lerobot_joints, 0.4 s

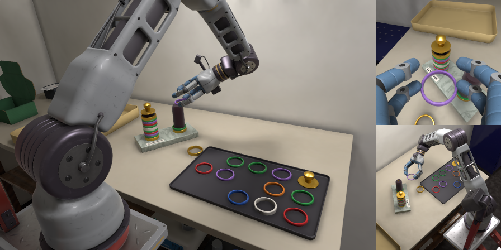R joints 11 42 94 49 86 -52, 803 95 202, -29 82 -50, 94 33 -1, 50, tips 18 -33 147, 18 33 146, -18 34 146, -18 -34 146. Torso joints 406. Base. Camera 60 -411 524, 75 49 -44, 52 -85 -7
{"j1.pos": 10.5, "j2.pos": 42.2, "j3.pos": 94.1, "j4.pos": 48.7, "j5.pos": 86.4, "j6.pos": -52.4, "grip.pos": 40, "thumb_x.pos": 18.4, "thumb_y.pos": -33.1, "thumb_z.pos": 146.6, "index_x.pos": 18.4, "index_y.pos": 32.8, "index_z.pos": 146.3, "middle_x.pos": -18.4, "middle_y.pos": 34.4, "middle_z.pos": 146.3, "ring_x.pos": -18.4, "ring_y.pos": -33.7, "ring_z.pos": 146.3, "t1.pos": 405.8, "forward.pos": 0.0, "left.pos": 0.0, "turn_left.pos": 0.0}

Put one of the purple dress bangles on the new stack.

{"j1.pos": 5.0, "j2.pos": 45.3, "j3.pos": 87.7, "j4.pos": 55.4, "j5.pos": 82.4, "j6.pos": -45.4, "grip.pos": 40, "thumb_x.pos": 18.4, "thumb_y.pos": -33.3, "thumb_z.pos": 146.7, "index_x.pos": 18.4, "index_y.pos": 33.1, "index_z.pos": 146.3, "middle_x.pos": -18.4, "middle_y.pos": 28.1, "middle_z.pos": 145.0, "ring_x.pos": -18.4, "ring_y.pos": -27.2, "ring_z.pos": 145.0, "t1.pos": 405.8, "forward.pos": 0.0, "left.pos": -0.1, "turn_left.pos": 0.0}
